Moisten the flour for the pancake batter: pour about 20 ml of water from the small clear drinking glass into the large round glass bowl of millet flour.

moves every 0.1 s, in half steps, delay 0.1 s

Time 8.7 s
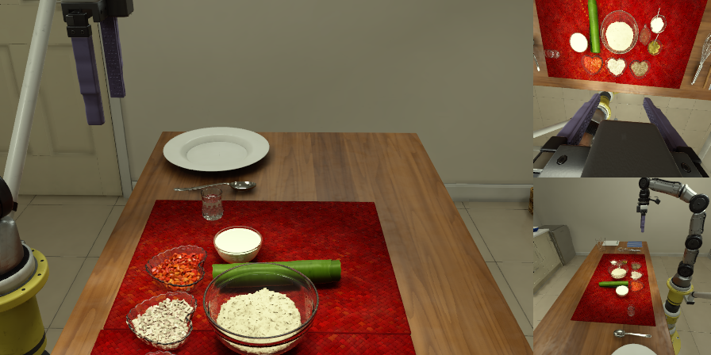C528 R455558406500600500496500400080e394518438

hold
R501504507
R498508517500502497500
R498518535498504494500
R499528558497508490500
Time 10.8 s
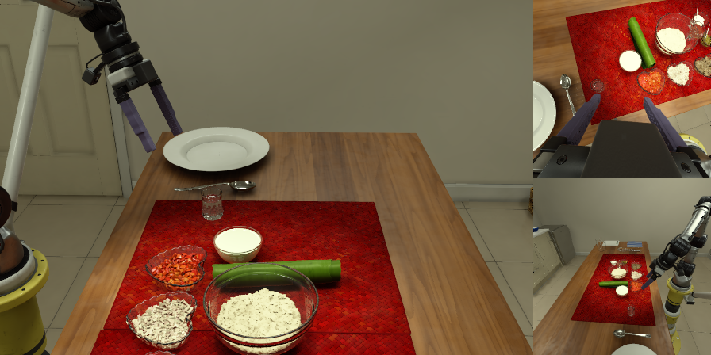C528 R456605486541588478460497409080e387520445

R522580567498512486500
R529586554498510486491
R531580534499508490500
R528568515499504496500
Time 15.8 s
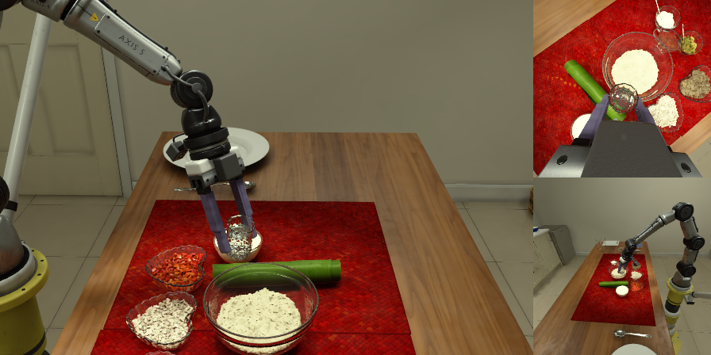C528 R492624429524594475428500430044e415526443

R515500443508502509500
R511500460
R507500474
hold
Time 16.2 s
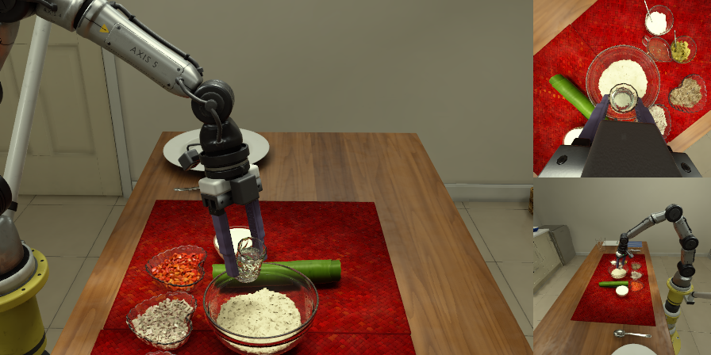C528 R495625416517597482427500432044e422528437

hold
hold
R500500500
hold
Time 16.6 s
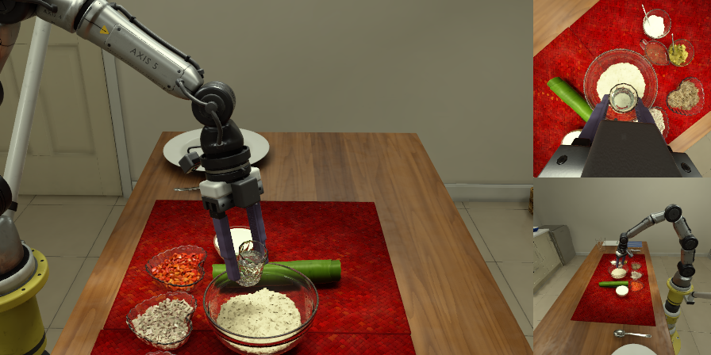C528 R495624414517597481427500432044e422528436

hold
hold
hold
hold
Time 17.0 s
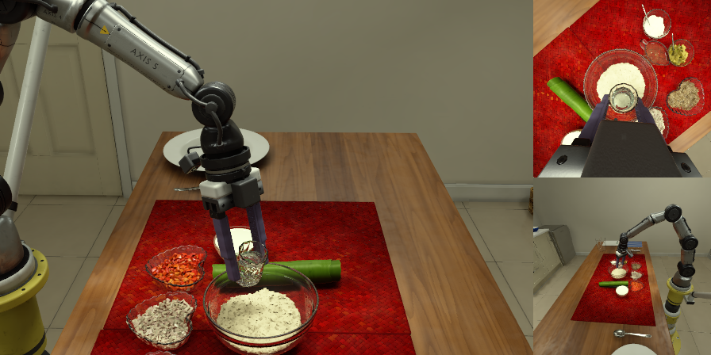C528 R495624414517597481427500432044e422528436

hold
hold
hold
R498500501505500503500
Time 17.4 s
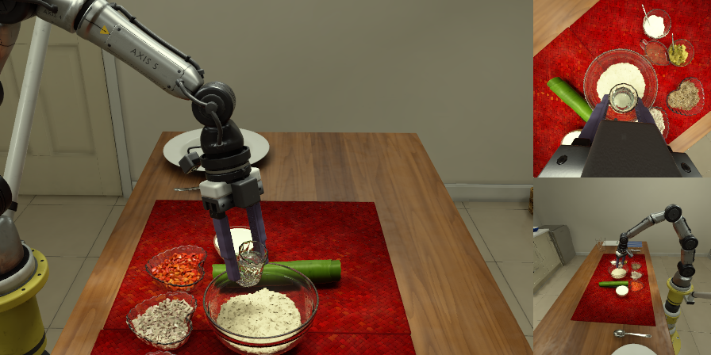C528 R495624414517597481427500432044e422528436

R497502503510500509500
R495502504516500516500
R495500507520500517500
R495498507522500521500
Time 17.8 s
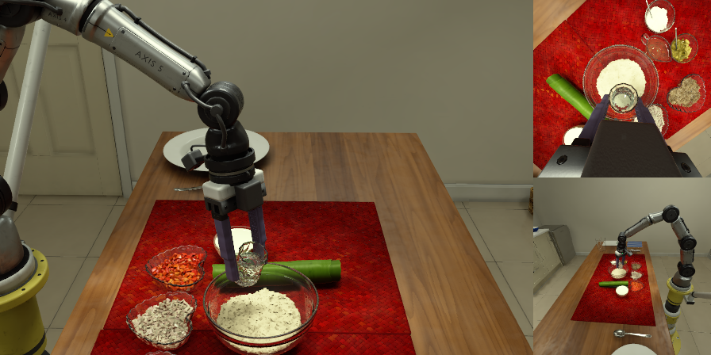C528 R495625415510599488427499432044e425529435

R495498507524500522500
R497498505524500519500
R497500505524500519500
R495500504522500521500
